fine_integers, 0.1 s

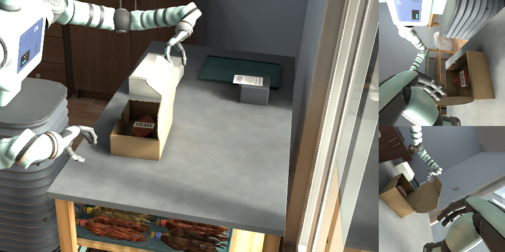R 436 -411 213, 42 42 -81, 21 82 53, 41, tips 13 12 105, 18 66 105, 4 66 106. L 571 221 196, 34 -48 -81, 68 72 -14, 42, tips 13 -12 104, 18 -67 105, 4 -67 105. Base. Camera 835 -1504 982, -10 85 -51, 99 15 4
43561,-41146,21322,4616,26450,7185,4107,1262,1223,10466,1765,6591,10532,350,6589,10551,57066,22095,19601,9060,24189,-4753,4191,1264,-1218,10448,1779,-6665,10515,353,-6674,10525,0,0,0

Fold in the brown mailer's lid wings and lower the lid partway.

45555,-38204,21038,2425,26420,6939,4205,1264,1147,10466,1765,6689,10534,350,6691,10553,57073,22089,19594,9058,24179,-4764,4224,1279,-1202,10448,1775,-6651,10514,352,-6686,10524,2,-4,0
